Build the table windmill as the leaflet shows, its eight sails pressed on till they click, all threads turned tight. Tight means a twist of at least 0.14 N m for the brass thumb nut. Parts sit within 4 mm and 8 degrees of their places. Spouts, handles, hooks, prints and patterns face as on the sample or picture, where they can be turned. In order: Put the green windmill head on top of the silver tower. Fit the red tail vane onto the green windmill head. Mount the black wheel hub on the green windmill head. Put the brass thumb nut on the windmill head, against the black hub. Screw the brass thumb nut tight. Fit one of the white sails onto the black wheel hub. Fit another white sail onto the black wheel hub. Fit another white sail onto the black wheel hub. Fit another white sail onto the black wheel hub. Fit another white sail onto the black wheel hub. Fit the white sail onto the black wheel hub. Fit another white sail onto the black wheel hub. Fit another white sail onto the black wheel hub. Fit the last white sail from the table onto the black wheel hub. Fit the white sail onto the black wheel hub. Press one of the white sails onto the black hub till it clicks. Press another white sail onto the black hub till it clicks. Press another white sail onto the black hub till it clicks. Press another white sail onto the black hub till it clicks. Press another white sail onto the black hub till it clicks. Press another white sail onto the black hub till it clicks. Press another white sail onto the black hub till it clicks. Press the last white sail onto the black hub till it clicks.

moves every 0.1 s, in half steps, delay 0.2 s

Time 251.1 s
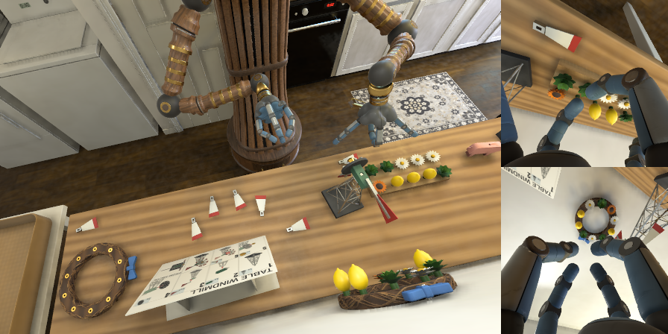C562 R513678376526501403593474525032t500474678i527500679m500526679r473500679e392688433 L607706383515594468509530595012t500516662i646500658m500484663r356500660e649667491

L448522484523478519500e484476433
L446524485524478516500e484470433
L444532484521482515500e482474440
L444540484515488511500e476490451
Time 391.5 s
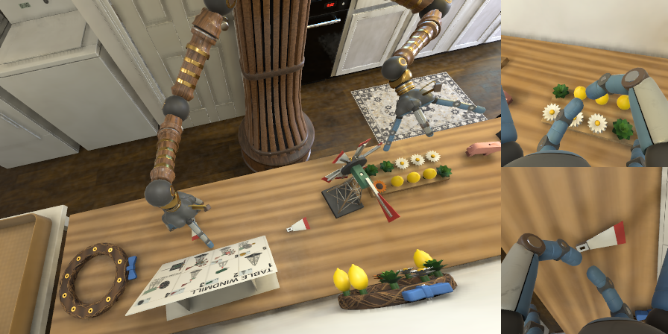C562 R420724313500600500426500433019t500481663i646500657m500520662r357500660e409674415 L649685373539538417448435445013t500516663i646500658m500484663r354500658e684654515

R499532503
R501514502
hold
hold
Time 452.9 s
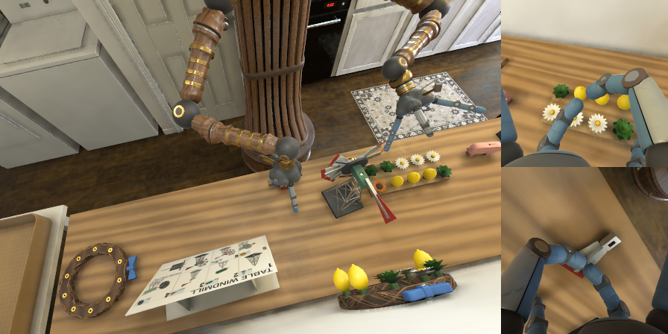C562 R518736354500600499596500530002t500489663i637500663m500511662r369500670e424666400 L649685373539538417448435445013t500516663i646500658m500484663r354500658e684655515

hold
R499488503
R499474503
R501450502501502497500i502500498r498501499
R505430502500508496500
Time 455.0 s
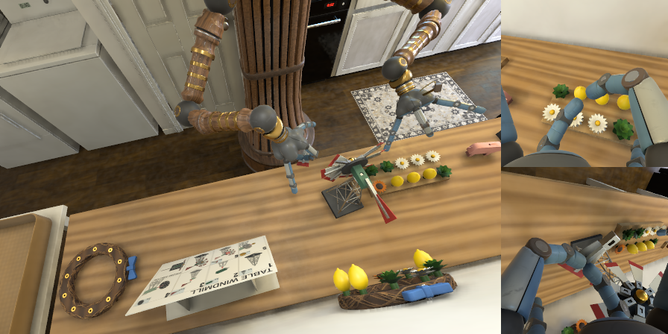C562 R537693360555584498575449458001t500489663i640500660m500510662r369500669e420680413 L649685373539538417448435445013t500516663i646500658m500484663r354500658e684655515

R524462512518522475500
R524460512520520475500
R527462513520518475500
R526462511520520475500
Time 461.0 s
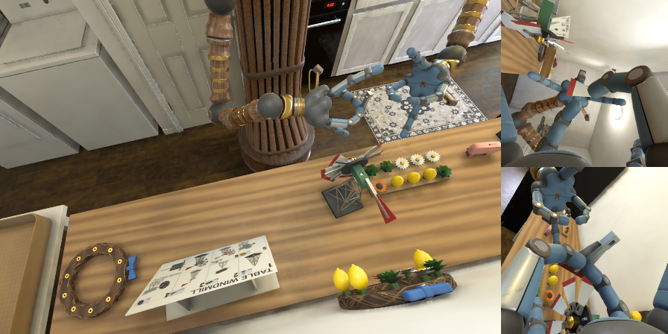C562 R574642373600506496496498400001t500489663i640500661m500510662r369500669e446704431 L608644380423497436560460430021t500520663i646500658m500480663r354500658e691588507

L475478502517524521500
L473480502517524521500e493506451
L470478499518524518500e496518458
L464478497518524518500e493516451
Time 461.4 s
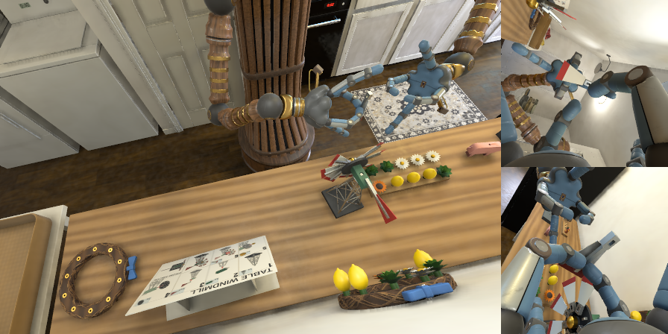C562 R574642373600506496496499400001t500489663i640500661m500510662r369500669e446704431 L603639381414490450551480416021t500520663i646500658m500480663r354500658e688584496

L455476495515522516500e488506444
L449478491511516511500e487504447
L455482490504508505500e489500463
L470490495e494502479
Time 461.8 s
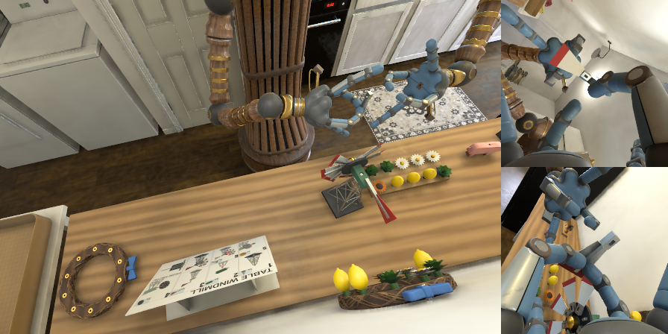C562 R574642373600506496496498400001t500489663i640500661m500510662r369500669e446704431 L595635380408483464537498407021t500520663i646500658m500480663r354500658e687585486

L485496500500500500500e498504490
Le500504494
L496498502
hold
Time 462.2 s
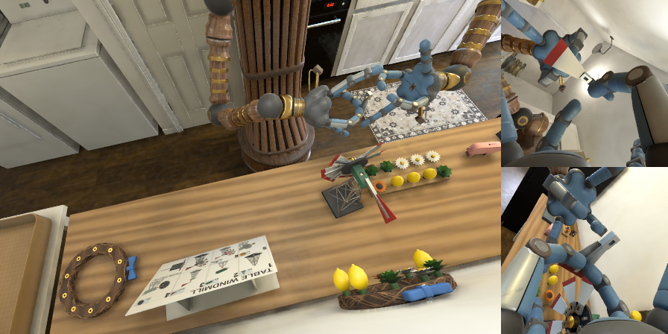C562 R574642373600506496496498400001t500489663i640500661m500510662r369500669e446704431 L588632379407482467533501406021t500520663i646500658m500480663r354500658e685585482

L496498502
hold
L494498500
L484496498
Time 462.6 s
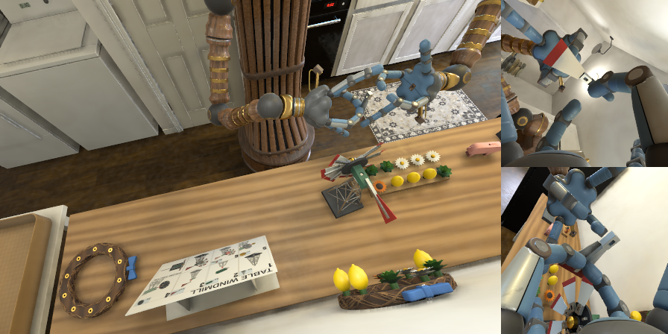C562 R574642373600506496496498400001t500489663i640500661m500510662r369500669e446704431 L588632379407482467533501406021t500520663i646500658m500480663r354500658e686585481

L471492492499498498500
L458490487499496498500
L453490485e495508478
L459492489500498500500e492504475
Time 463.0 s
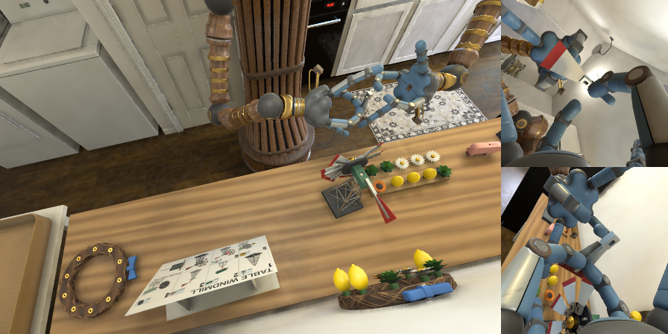C562 R574642373600506496496498400001t500489663i640500661m500510662r369500669e446704431 L584632377407482466534500406021t500520663i646500658m500480663r354500658e685586480

L468492491
L476494495
L486496497
L494498500
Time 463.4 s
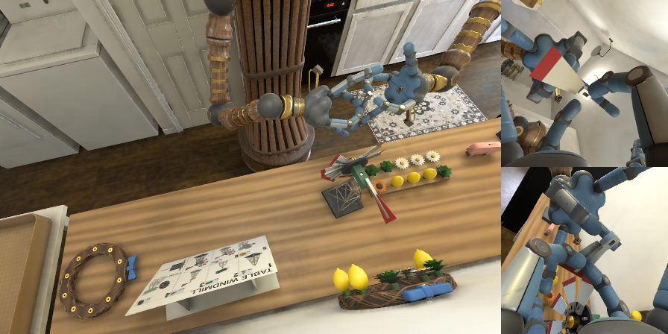C562 R574642373600506496496499400001t500489663i640500661m500510662r369500669e446704431 L577630374408482466535500406021t500520663i646500658m500480663r354500658e684587476

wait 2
Lt500497500m500503500
Lt500495500m500505500
Lt500495500m500506500
Lt500494500m500506500
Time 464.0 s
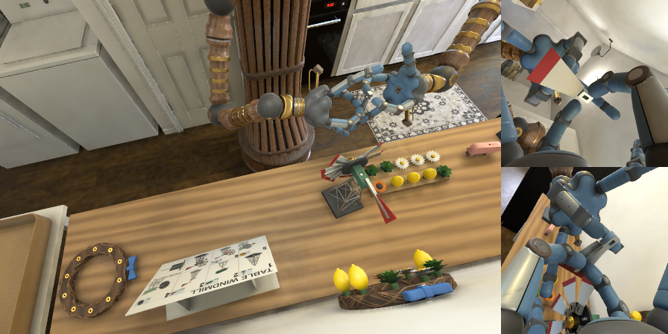C562 R574642373600506496496498400001t500489663i640500661m500510662r369500669e446704431 L576630374408482465535500406020t500520663i646500658m500480663r354500658e684587476

Lt500494500m500506500
Lt500495499m500506499
Lt500499499m500503498
Lt500497496i498500502m500506495r502500501
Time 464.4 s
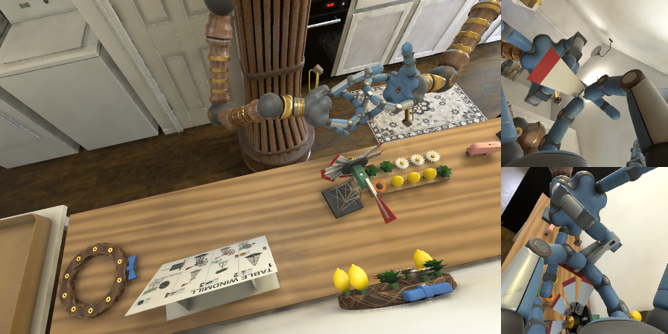C562 R574642373600506496496498400001t500489663i640500661m500510662r369500669e446704431 L576630374408482465535500406007t500513664i646500658m500486664r354500658e684587476

Lt500496496i493500506m500506494r505500504
Lt500494496i492500506m500508495r508500506
Li492500506m500508494r508500506
Lt500494496i492500506m500509494r508500506
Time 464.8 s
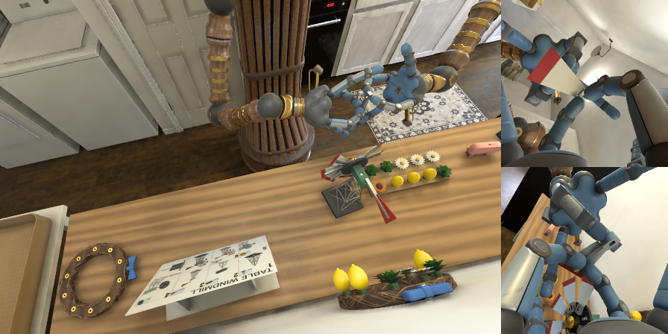C562 R574642373600506496496499400001t500489663i640500661m500510662r369500669e446704431 L576630374408482465535501406007t500513664i644500660m500487664r357500659e684587476

Lt500493495i492500505m500510493r508500506
Li502500498r498500498
Li502500498r498500498
Li502500498r498500498
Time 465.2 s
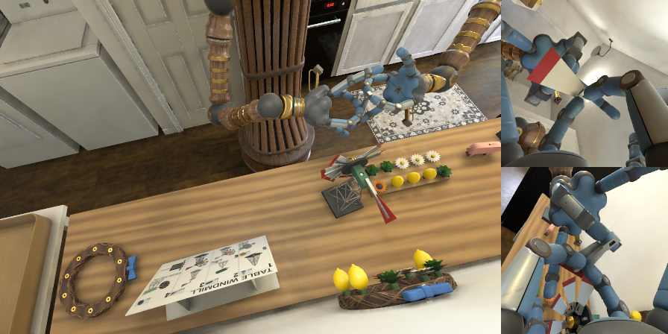C562 R574642373600506496496498400001t500489663i640500661m500510662r369500669e446704431 L576630374408482465535501406007t500513664i633500667m500486664r366500667e684587476

Li502500498r498500498
hold
Li502500498
Li502500498r498500498
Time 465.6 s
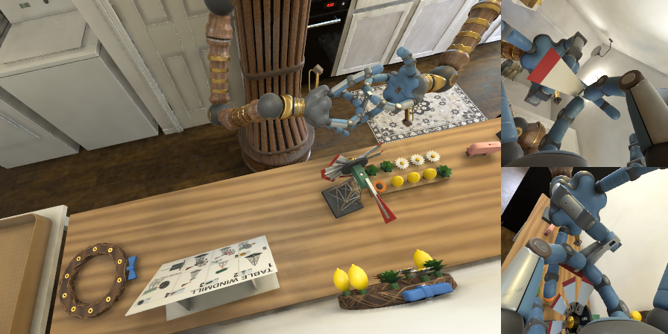C562 R574642373600506496496498400001t500489663i640500661m500510662r369500669e446704431 L576630374408482465535501406007t500513664i635500665m500486664r364500664e684587476

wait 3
Rt500502499m500498499r499500499
Rt500501500m500499500r500501500
Rt500499500m500501500r499500500
Rt500498500m500502500
Rt500497500m500503500r501500501
Rt500496500m500504500
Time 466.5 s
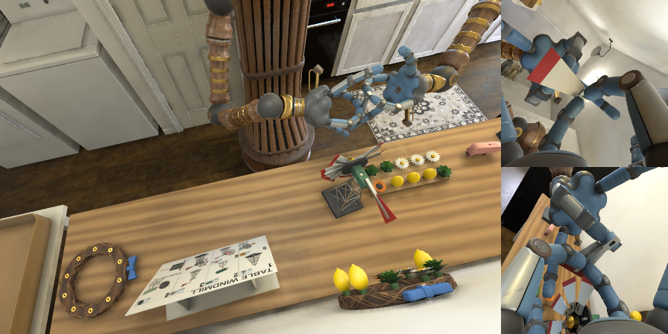C562 R574642373600506496496498400001t500489663i640500661m500510662r368501669e446704431 L576630374408482465535501406007t500513664i638500663m500486664r361500662e684587476

Rt500494500i502500499m500506500r494500496
Rt500494500i504500498r493500495
Rt500495500m500504501
Ri503500498r495500496
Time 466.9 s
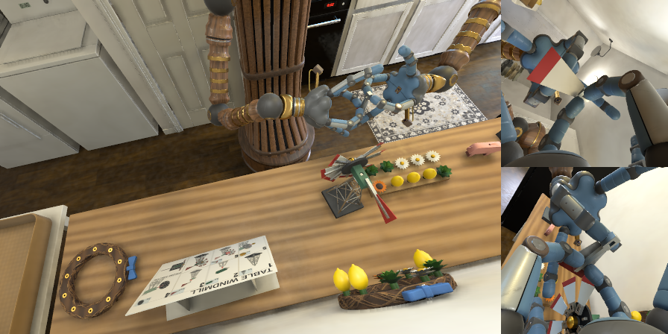C562 R574642373600506496496498400010t500485663i641500660m500514662r368500669e446704431 L576630374408482465535500406007t500513664i638500663m500486664r361500662e684587476

Ri501500500r494500495
Ri501500500r494500495
Ri501500500r494500494
Rt500499501
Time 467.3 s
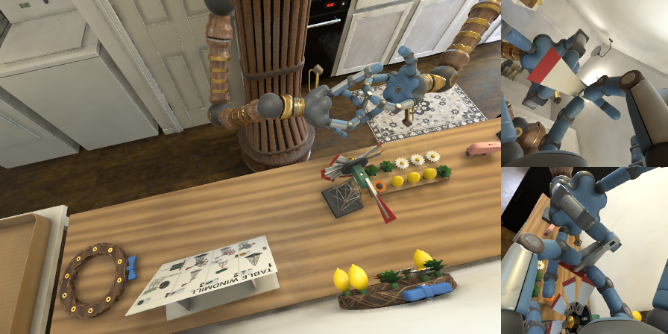C562 R574642373600506496496498400018t500480662i645500658m500518663r361500663e446704431 L576630374408482465535500406007t500513664i638500663m500486664r361500662e684587476

R492498501r497500497
R482498503t500500501
R465496503499502503500t500501500
R448490504499506509500
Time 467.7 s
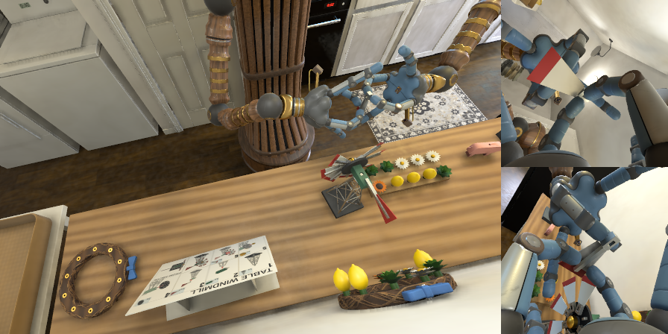C562 R574642373600506496496498400018t500480663i646500657m500518663r359500662e446704431 L576630374408482465535500406007t500513664i638500663m500486664r361500662e684587476

R436482502500512515500r495500496
R434472501500516522500t500501500
R438462497500518528500r497500497
R444454495501520530500e446428425
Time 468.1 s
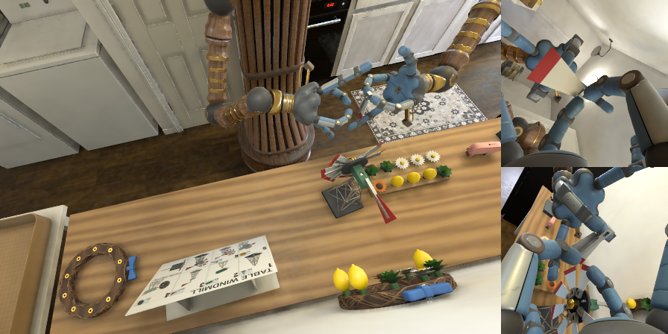C562 R564640373599512491491498400018t500480663i646500658m500518663r357500660e441704432 L576630374408482465535500406007t500513664i638500663m500486664r361500662e684587476

R448450493499520530500
R448448493499520530500
R452450494500520526500
R457454496500516522500
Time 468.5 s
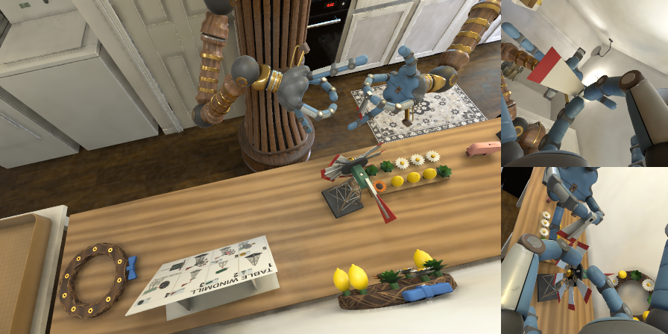C562 R551632371591533477477495403017t500481663i646500658m500518663r354500657e431691418 L576630374408482465535500406007t500513664i638500663m500486664r361500662e684587476

R464464497500512517500
R473472498500506511500
R485484500
R491492499
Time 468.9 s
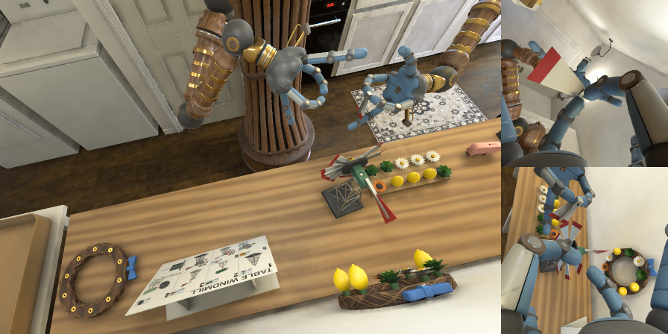C562 R541623369581548466466490406017t500481663i646500658m500518663r354500657e424673404 L576630374408482465535500406007t500513664i638500663m500486664r361500662e684587476

hold
hold
R499500503
hold
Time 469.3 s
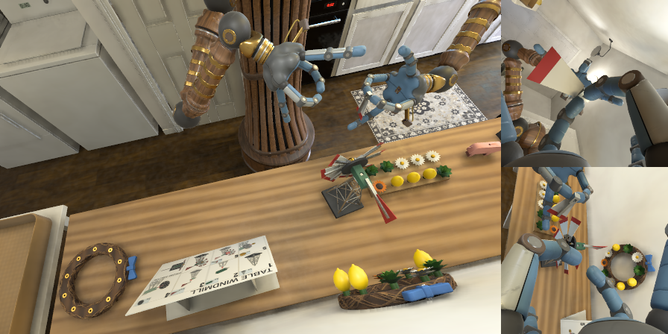C562 R539621369580549465466489407017t500481663i646500658m500518663r354500657e423670403 L576630374408482465535500406007t500513664i638500663m500486664r361500662e684587476

hold
L496506500504498500500
L497514497507496501500
L496518495515496505500
L496518495523494508500
L495516498528490510500e503510503
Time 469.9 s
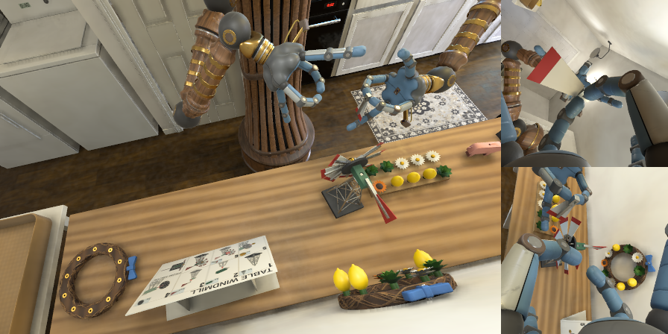C562 R539621369580549465466489407017t500481663i646500658m500518663r354500657e423670403 L575632373408483464536503407007t500513664i638500663m500486664r361500662e684588476

L497514497531488511500e502504504
L497514497531488513500e502508504
L495514498532488515500
L496512500532488515500
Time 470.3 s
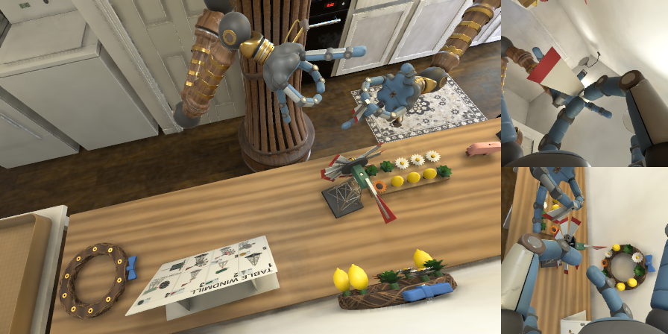C562 R540621369580549465466489407017t500481663i646500658m500518663r354500657e423670403 L575636371412484455541525412007t500513664i638500663m500486664r361500662e685590477

L497512499530488516500
L497512499528488517500e505524507
L496512500529488518500e504524505
L497512497529488518500
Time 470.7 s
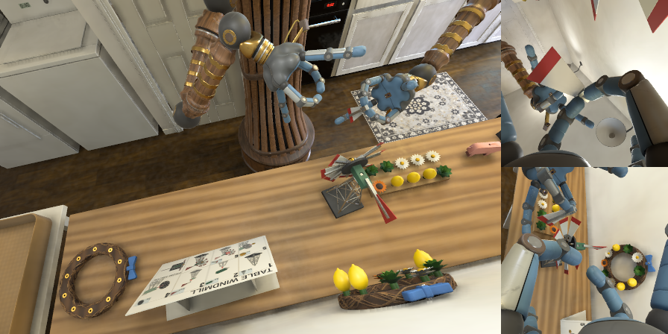C562 R539621369580549465466489407017t500481663i646500658m500518663r354500657e423670403 L575639370419486443544550425007t500513664i638500663m500486664r361500662e687594480

L497512499530488520500
L497512499528486521500e508540514
L497512499526486522500
L497514499526486522500
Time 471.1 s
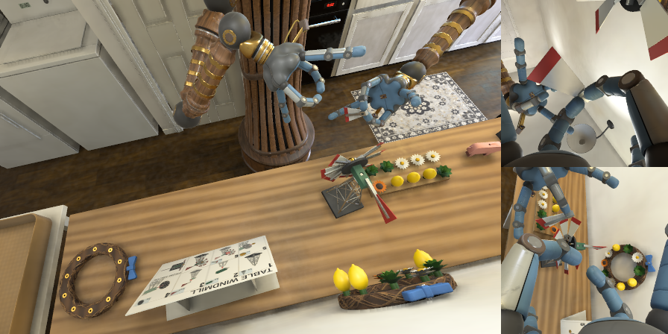C562 R539621369580549465466489407017t500481663i646500658m500518663r354500657e423670403 L575642369426488433540571443007t500513664i638500663m500486664r361500662e688600483

L499514498526486522500e504534505
L500512500524488523500e499522498
L501510502523486525500e500514496
L498512501523486525500
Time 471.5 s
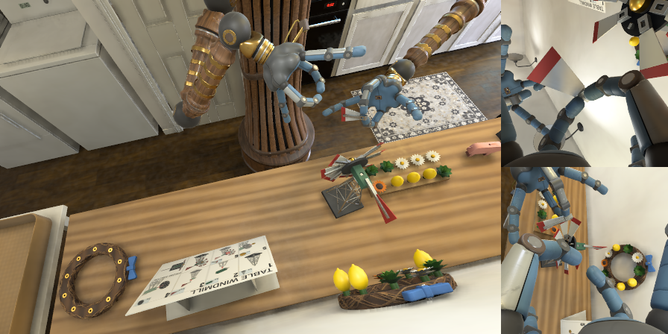C562 R540621369580549465466489407017t500481663i646500658m500518663r354500657e423670403 L575646368436491424532587463007t500513664i638500663m500486664r361500662e690609486

L496512500523486525500
L492512501521486526500
L491512499519484527500
L491512499519484527500
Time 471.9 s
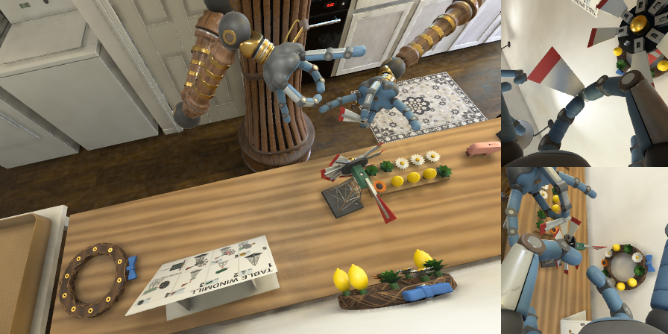C562 R539621369580549465466489407017t500481663i646500658m500518663r354500657e423670403 L576649367445494417516597482007t500513664i638500663m500486664r361500662e689612485

L491512499518484529500
L491512499518484529500
L491512499516484528500
L491510499514484529500
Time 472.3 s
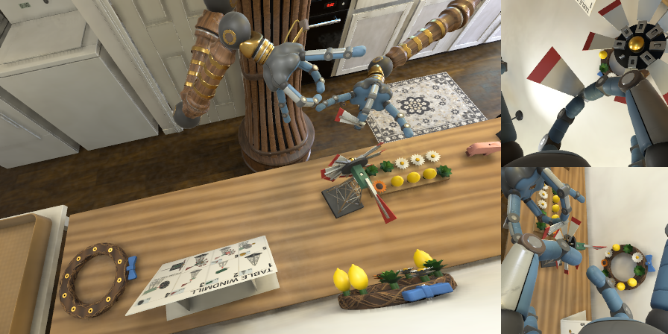C562 R539621369580549465466489407017t500481663i646500658m500518663r354500657e423670403 L575652366457496410496600497007t500513664i638500663m500486664r361500662e688618481

L491512499515484531500
L491512499515484531500
L490512497512484530500
L490510497512484530500
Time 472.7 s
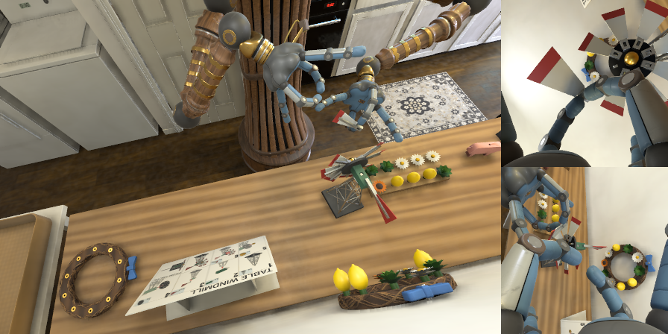C562 R539621369580549465466489407017t500481663i646500658m500518663r354500657e423670403 L574655365468499405473596508007t500513664i638500663m500486664r361500662e685628477

L491510499510482530500
L489512500508482531500
L488512498509482533500
L490510497506482532500
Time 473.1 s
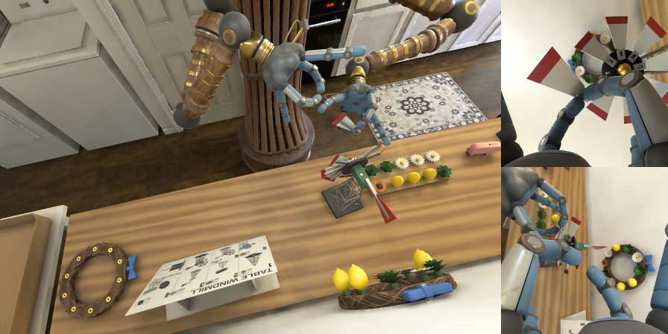C562 R539621369580549465466489407017t500481663i646500658m500518663r354500657e423670403 L572658364480502402450586511007t500513664i638500663m500486664r361500662e681642474

L490512497506482532500
L492512497505482533500
L492510497504482531500
L492512497504482531500e445568492
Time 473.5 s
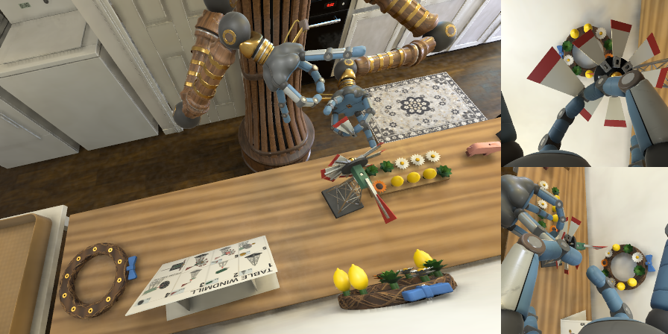C562 R539621369580549465466489407017t500481663i646500658m500518663r354500657e423670403 L571661363493505400429570508007t500513664i638500663m500486664r361500662e672659471

L491512495502480532500e441568494
L493510494500480532500e438570495
L493510494500480532500e436568496
L495510493498480531500e434564497
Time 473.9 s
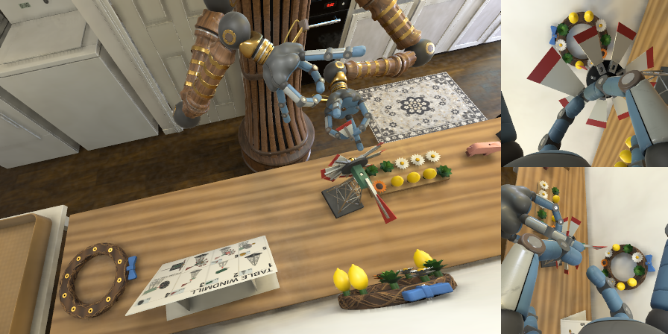C562 R539621369580549465466489407017t500481663i646500658m500518663r354500657e423670403 L570664362505507400414551499007t500513664i638500663m500486664r361500662e661675470

L494510491498480531500e432558497
L495510489498480531500e431554495
L497510486495480530500
L498510479493482526500
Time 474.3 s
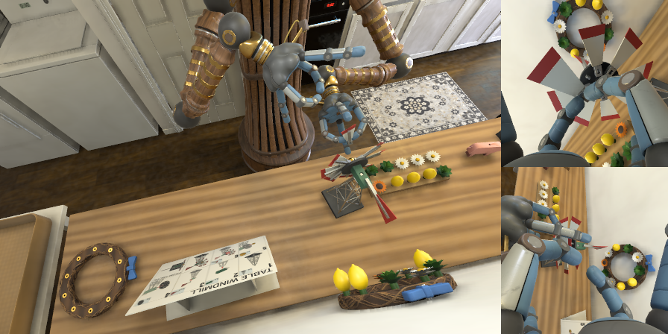C562 R539621369580549465466489407017t500481663i646500658m500518663r354500657e423670403 L569667360518510402405528485007t500513664i638500663m500486664r361500662e647689470

L500508472496486521500
L504506473498492512500
L506502478
L504500490
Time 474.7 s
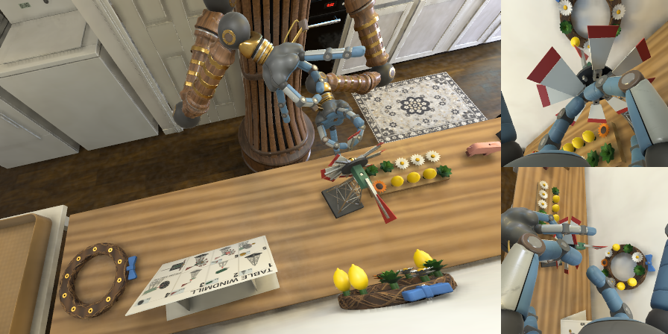C562 R539621369580549465466489407017t500481663i646500658m500518663r354500657e423670403 L569669355529512405404508472007t500513664i638500663m500486664r361500662e633698469

L502498499497500499500
hold
L501498502500500500500
hold
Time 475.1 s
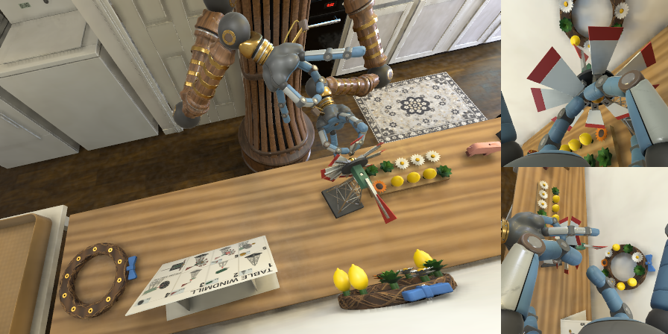C562 R539621369580549465466489407017t500481663i646500658m500518663r354500657e423670403 L570670351530512405405506471007t500513664i638500663m500486664r361500662e632698468

hold
L501498497e506492493
L503498490e507492491
L504498488497500499500
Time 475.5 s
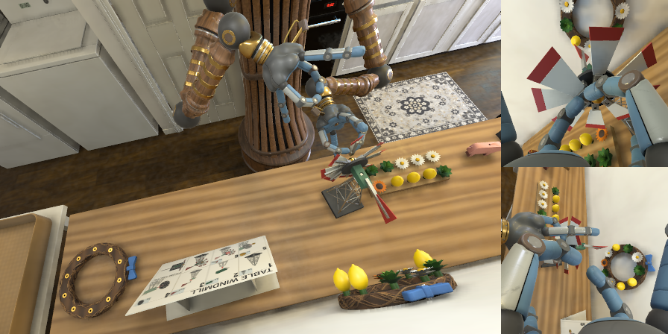C562 R539621369580549465466489407017t500481663i646500658m500518663r354500657e423670403 L570670351530512405405506471007t500513664i638500663m500486664r361500662e632698468

L502498488
hold
L502498499
L501498502500502500500
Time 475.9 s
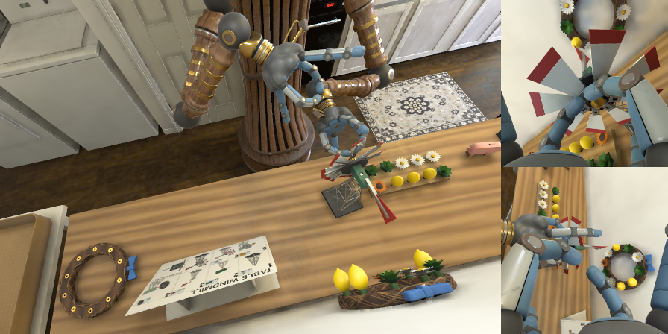C562 R539621369580549465466489407017t500481663i646500658m500518663r354500657e423670403 L570670348530511405405507471007t500513664i638500663m500486664r361500662e633697466

hold
hold
hold
hold
